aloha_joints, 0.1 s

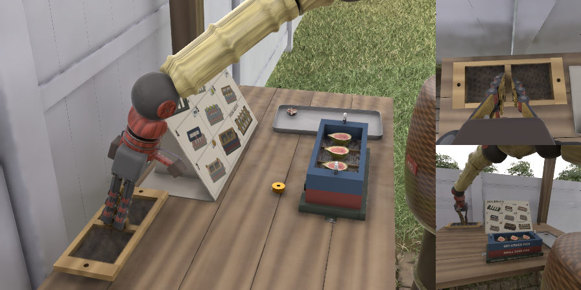R joints -20 64 10 46 -20 44 51, 894 242 70, 35 -12 -93, -33 -94 0, 13. Torso joints 289. Camera 737 1114 672, -4 -88 -47, -100 6 -2
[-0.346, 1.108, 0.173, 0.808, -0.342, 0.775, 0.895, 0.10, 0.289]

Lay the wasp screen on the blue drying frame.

[-0.367, 0.979, 0.224, 0.928, -0.364, 0.745, 0.940, 0.00, 0.289]
